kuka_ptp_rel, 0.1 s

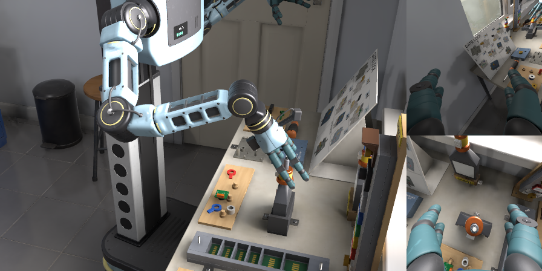R joints 25 45 -18 101 -123 75 -100, 569 -265 176, 49 30 -82, 53 -85 1, 112, tips 19 -65 131, 19 65 132, -19 66 131, -19 -65 131. L joints -35 25 81 116 112 -88 15, 286 498 323, 84 -40 -36, -52 -78 -35, 112, tips 19 66 131, 19 -66 131, -19 -66 131, -19 66 131. Torso joints 705. Base. Camera 854 -1223 834, -42 75 -51, 88 48 0

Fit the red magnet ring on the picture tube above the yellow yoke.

R: PTP_REL {A1 0.15, A2 1.01, A3 0.83, A4 1.48, A5 1.03, A6 1.25, A7 0.76}
R: GRIP(111.3)
